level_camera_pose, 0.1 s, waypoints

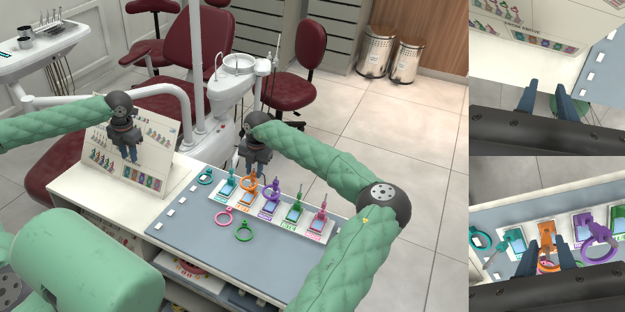R 80 923 1012, -1 100 0, 88 1 -47, 29. L -349 855 1012, 0 100 0, 88 0 -47, 31. Base. Camera 1055, 1 64 77, 100 -1 0
R520731503499600500588501453029 L413714503500600500588500453031 B500500500

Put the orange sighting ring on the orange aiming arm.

R520731503499600500588501453030 L413714503500600500589500454031
